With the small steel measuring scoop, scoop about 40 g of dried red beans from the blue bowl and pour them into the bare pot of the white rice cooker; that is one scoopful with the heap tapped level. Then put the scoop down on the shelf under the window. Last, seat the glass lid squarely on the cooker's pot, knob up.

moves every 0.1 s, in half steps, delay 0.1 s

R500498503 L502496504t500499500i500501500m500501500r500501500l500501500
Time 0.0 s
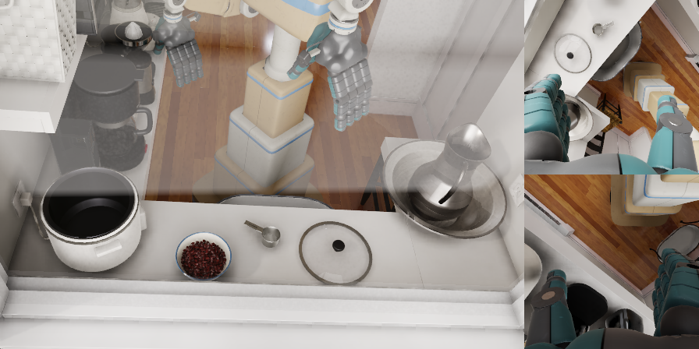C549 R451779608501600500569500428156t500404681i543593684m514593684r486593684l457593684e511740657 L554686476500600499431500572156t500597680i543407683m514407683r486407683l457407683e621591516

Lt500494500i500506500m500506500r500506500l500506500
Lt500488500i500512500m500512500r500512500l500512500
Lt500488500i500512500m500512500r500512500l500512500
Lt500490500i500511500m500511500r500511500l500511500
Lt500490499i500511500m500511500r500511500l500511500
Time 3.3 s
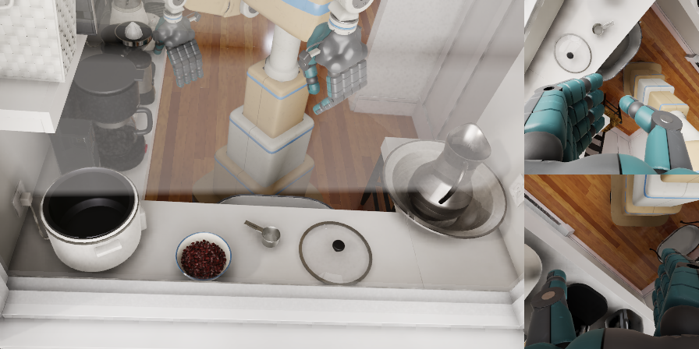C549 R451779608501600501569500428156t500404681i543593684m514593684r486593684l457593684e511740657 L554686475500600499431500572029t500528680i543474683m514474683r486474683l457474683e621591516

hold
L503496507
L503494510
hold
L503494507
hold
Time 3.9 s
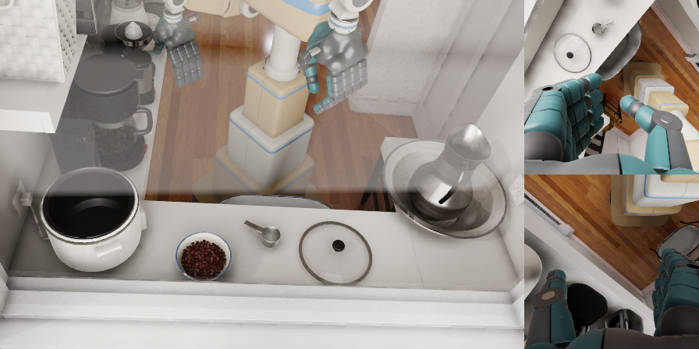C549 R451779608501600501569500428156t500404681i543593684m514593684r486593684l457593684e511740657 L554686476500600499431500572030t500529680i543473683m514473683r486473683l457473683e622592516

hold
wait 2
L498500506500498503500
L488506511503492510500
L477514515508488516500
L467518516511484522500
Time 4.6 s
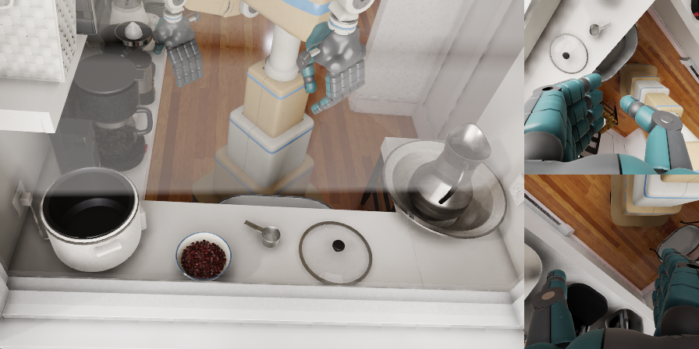C549 R451779608501600501569500428156t500404681i543593684m514593684r486593684l457593684e511740657 L551688478493600502428493569030t500529680i543473683m514473683r486473683l457473683e624594514

L457522519515476528500
L449522523520470531500
L441520525523466536500
L434514524527460541500
L431508522533454543500
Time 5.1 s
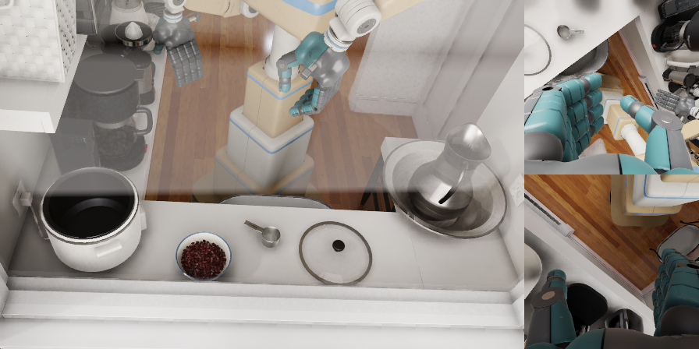C549 R451779608501600501569500428156t500404681i543593684m514593684r486593684l457593684e511740657 L537694482465593514419463545030t500529680i543473683m514473683r486473683l457473683e629603509

L428500515539450545500e530568482
L429494506544446546500e529570486
L435486498549442545500e535594488
L442482488555440544500
L453480477558438543500
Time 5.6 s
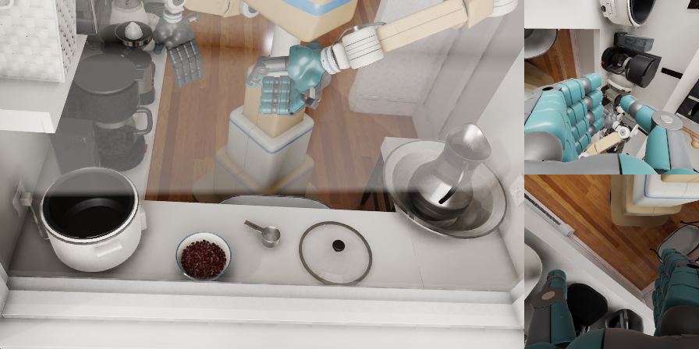C549 R451780608501600501569500428156t500404681i543593684m514593684r486593684l457593684e511740657 L517693483424562518435426482030t500529680i543473683m514473683r486473683l457473683e639625504

L465480466563436542500
L480486456566438542500
L491492450567440540500
L505502447568442536500
L515512447566446534500
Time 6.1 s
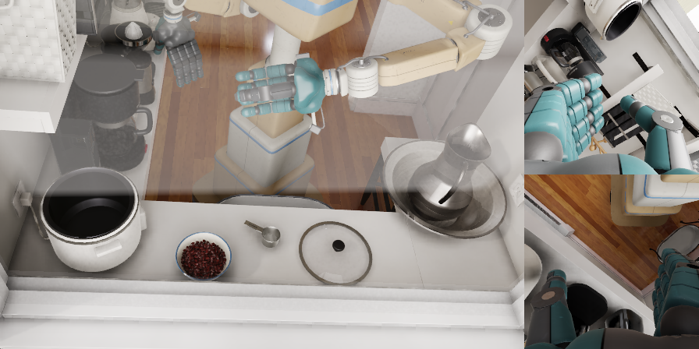C549 R451779608501600501569500428156t500404681i543593684m514593684r486593684l457593684e511740658 L510690468403522489499450413030t500529680i543473683m514473683r486473683l457473683e649659508

L524522448565448533500
L529530455562452529500
L532536461558458526500
L533538467552462524500
L532538476544466521500
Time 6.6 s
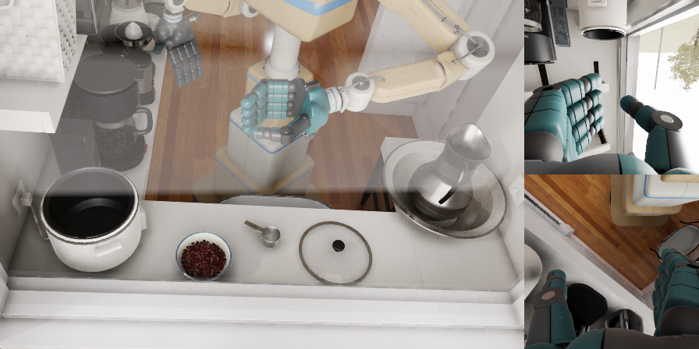C549 R451779608501600501569500428156t500404681i543593684m514593684r486593684l457593684e511740657 L517700454411511456545510411030t500529680i543473683m514473683r486473683l457473683e651682518

L529536484539472518500
L524532490532478513500
L521526495525484510500
L516516499517488507500
L509508501509494504500
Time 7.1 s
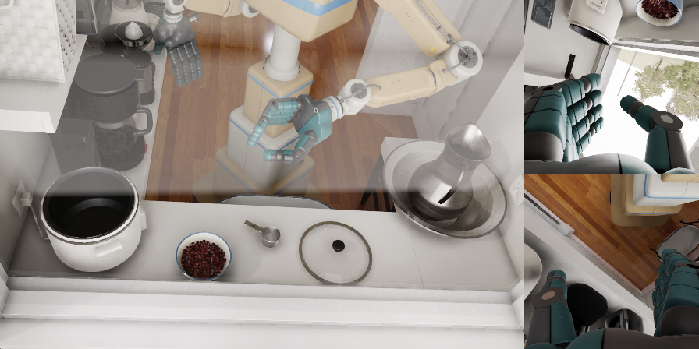C549 R451779608501600501569500428156t500404681i543593684m514593684r486593684l457593684e511740657 L523709450419514443557540428030t500529680i543473683m514473683r486473683l457473683e651692525

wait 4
L500494503
hold
L500494503
hold
hold
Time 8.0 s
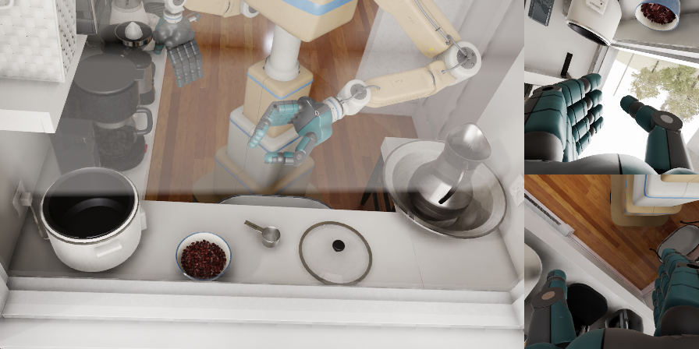C549 R451779608501600501569500428156t500404681i543593684m514593684r486593684l457593684e511740657 L523709450419515443557541429030t500529680i543473683m514473683r486473683l457473683e651692525

L502496504500498500500
L502502504503494500500
L501510506507488500500
L503520507510482502500
L503530507515474503500
L503536507519470504500
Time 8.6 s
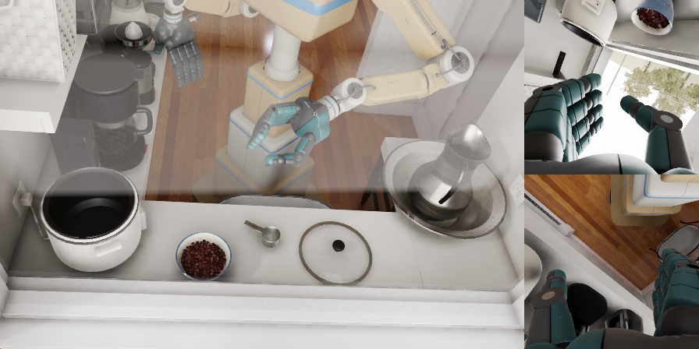C549 R451779608501600501569500428156t500404681i543593684m514593684r486593684l457593684e511740657 L524713450426518435565546439030t500529680i543473683m514473683r486473683l457473683e646704531

L500538507520470502500
L500540507520470502500
L501538506522468503500
L502540504522468503500
L501538506519468504500
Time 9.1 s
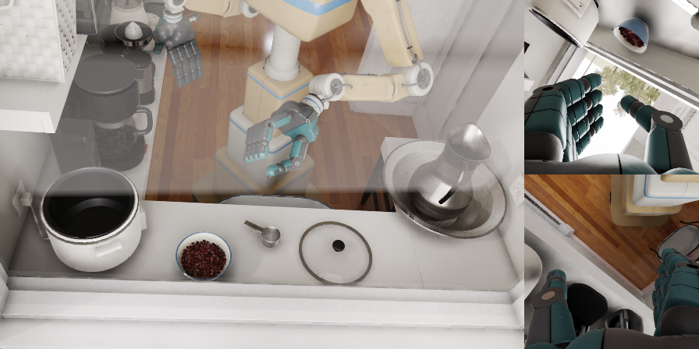C549 R451780608501600501569500428156t500404681i543593684m514593684r486593684l457593684e511740657 L524724451444529422576556467030t500529680i543473683m514473683r486473683l457473683e631723543

L501540506519468504500
L501540506522468503500
L501538506522468503500
L499538504519468504500
L499540504519468504500
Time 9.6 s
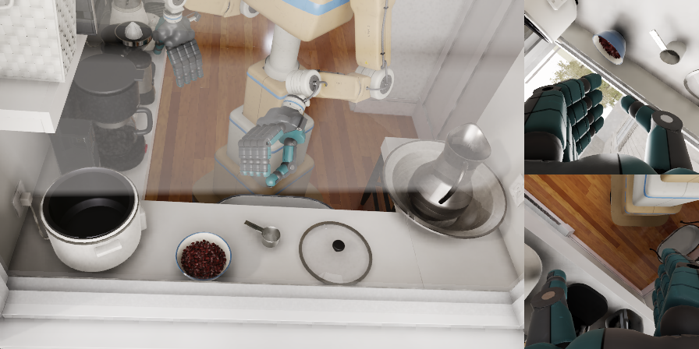C549 R451779608501600501569500428156t500404681i543593684m514593684r486593684l457593684e511740657 L525736451468544416578562502030t500529680i543473683m514473683r486473683l457473683e609736554

L499538504520468502500
L502538504520468502500
L500538503520468502500
L500538503519468504500
L500538503521468505500
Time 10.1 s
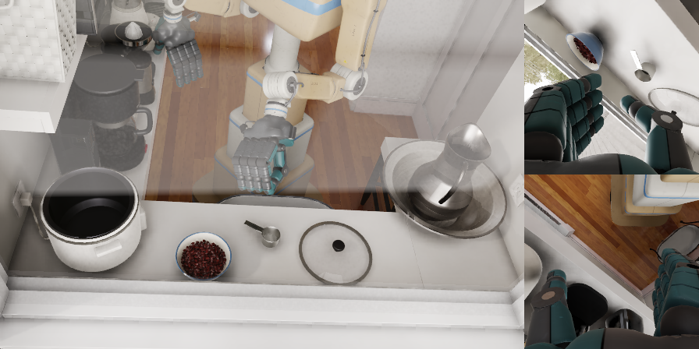C549 R451780608501600501569500428156t500404681i543593684m514593684r486593684l457593684e511740657 L525748451491559420570561537030t500529680i543473683m514473683r486473683l457473683e590739555

L502538504522470503500
L502538501520470502500
L502538501519470504500
L502532501518472503500
L502522501513480502500
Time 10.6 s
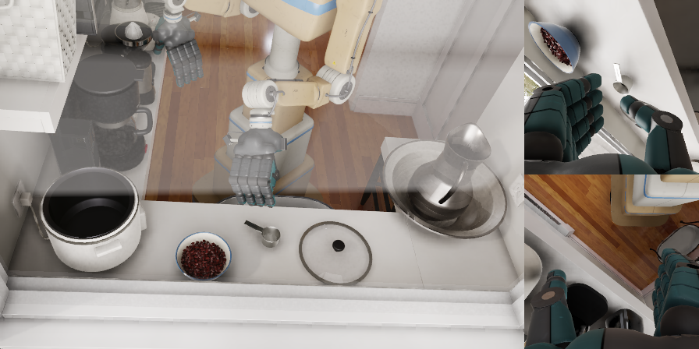C549 R451780608501600501569500428156t500404681i543593684m514593684r486593684l457593684e511740657 L526760451511573433552553567030t500529680i543473683m514473683r486473683l457473683e580737547

L500512503509488501500
L502504504504494501500
hold
hold
hold
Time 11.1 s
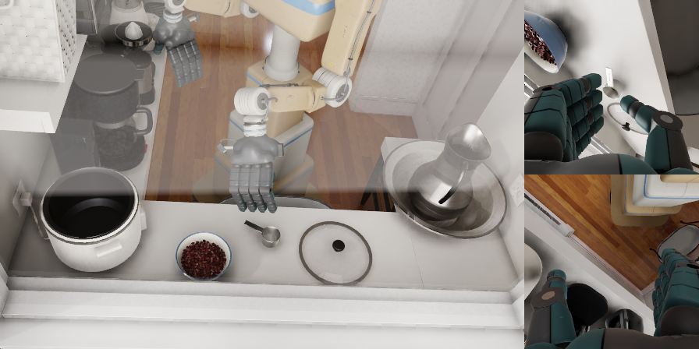C549 R451779608501600501569500428156t500404681i543593684m514593684r486593684l457593684e512740657 L526764451517578440543549576030t500529680i543473683m514473683r486473683l457473683e577736542

hold
hold
L499500502
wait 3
L495506497502502501500
L490518490502504501500
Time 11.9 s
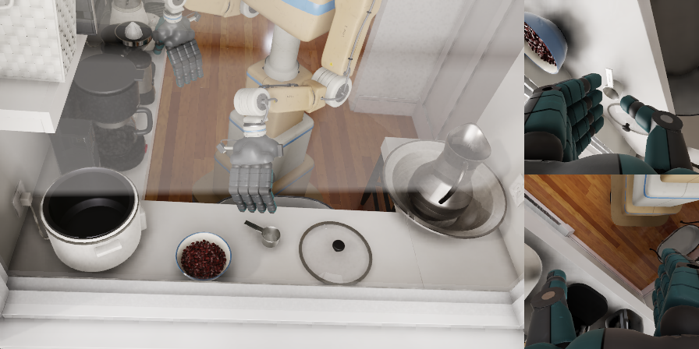C549 R451780608501600501569500428156t500404681i543593684m514593684r486593684l457593684e511740657 L526765451517578440544549576030t500529680i543473683m514473683r486473683l457473683e577736542

L489528485499506502500
L487530484499506502500
L489528485
L489522488499504502500
L493522490
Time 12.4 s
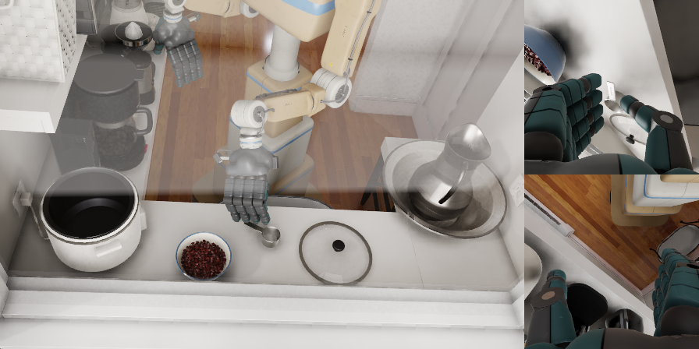C549 R451780608501600501569500428156t500404681i543593684m514593684r486593684l457593684e511740657 L522773446514579440546548574030t500529680i543473683m514473683r486473683l457473683e576735540

L494522491
L494518491500500500500
L496514492
L498508496
hold
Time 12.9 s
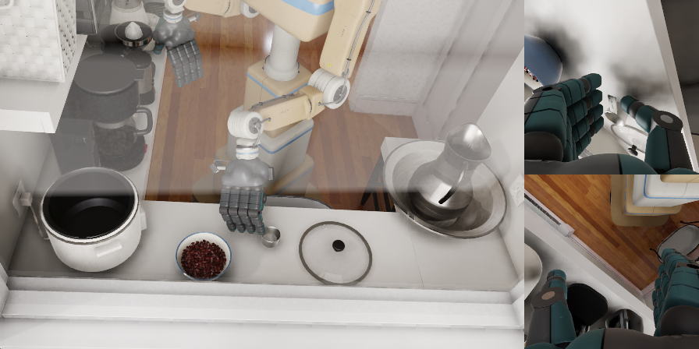C549 R451779608501600500569500428156t500404681i543593684m514593684r486593684l457593684e512740657 L521779443514579440547549574029t500528680i543473683m514473683r486473683l457473683e574734538

hold
Lt500502501
L500500503t500499501i500502501m500502501r500502501l500502501
L501500508t500497500i500504500m500504500r500504500l500504500
L505498513t500496500i500504500m500504500r500504500l500504500
L505496513t500496501i500505500m500505500r500505500l500505500
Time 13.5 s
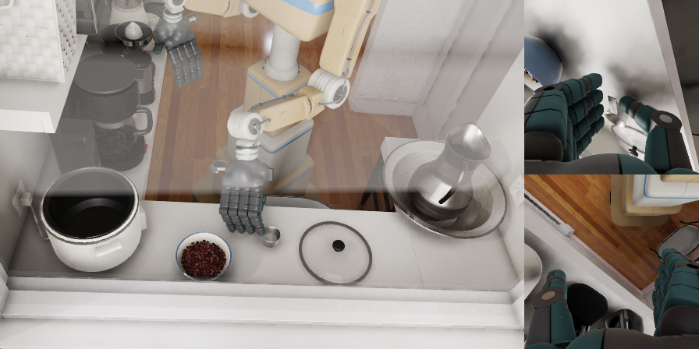C549 R451780608501600501569500428156t500404681i543593684m514593684r486593684l457593684e511740657 L521779443513579440547548574024t500526680i543476683m514476683r486476683l457476683e575734539

Lt500496501i500505500m500505500r500505500l500505500
Lt500496500i500505500m500505500r500505500l500505500
Lt500495500i500505500m500505500r500505500l500505500
Lt500495500i500505500m500505500r500505500l500505500
Lt500499500i500505500m500501500r500505500l500505500
